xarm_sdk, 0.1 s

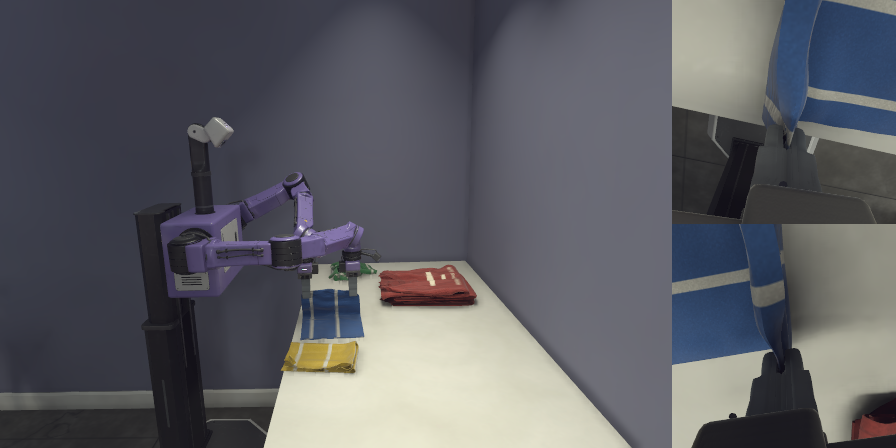R 547 19 890, 0 0 -100, -7 100 0, 4. L 382 5 890, 0 0 -100, 6 -100 0, 4. Base. Camera 559 -1463 1456, -4 98 -21, 100 4 -3
right.set_servo_cartesian([546.7, 19.5, 890.2, -179.9, 0.1, -176.1])
right.set_gripper_position(35)
left.set_servo_cartesian([381.9, 4.7, 890.4, -179.9, 0.2, 3.7])
left.set_gripper_position(33)
base.move(0.0, 0.0, 0.0)

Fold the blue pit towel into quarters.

right.set_servo_cartesian([549.0, -3.4, 899.8, -179.8, -0.1, -176.1])
right.set_gripper_position(20)
left.set_servo_cartesian([383.4, -16.9, 900.8, -180.0, 0.1, 3.7])
left.set_gripper_position(25)
